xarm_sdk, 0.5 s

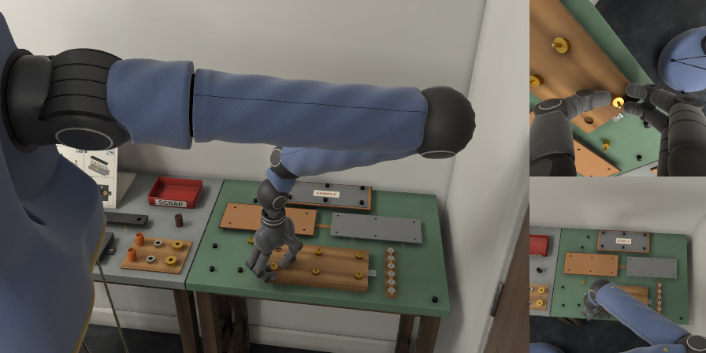R 381 -514 845, 7 -2 -100, -61 79 -6, 20, tips 0 -22 159, 15 21 161, -15 20 160. Base. Camera -705 -554 1909, 82 5 -57, 4 -100 -3
arm.set_servo_cartesian([381.4, -514.3, 844.8, -176.8, 2.4, -142.2])
arm.set_gripper_position(113)
arm.move_thumb(0.0, -21.8, 158.6)
arm.move_index(15.2, 21.4, 160.6)
arm.move_middle(-15.2, 20.3, 160.2)
base.move(0.0, 0.0, 0.0)

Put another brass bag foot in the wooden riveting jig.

arm.set_servo_cartesian([381.5, -512.6, 845.4, -179.7, 0.5, -142.1])
arm.set_gripper_position(117)
arm.move_thumb(0.0, -21.6, 158.6)
arm.move_index(15.2, 20.6, 160.1)
arm.move_middle(-15.2, 20.9, 160.1)
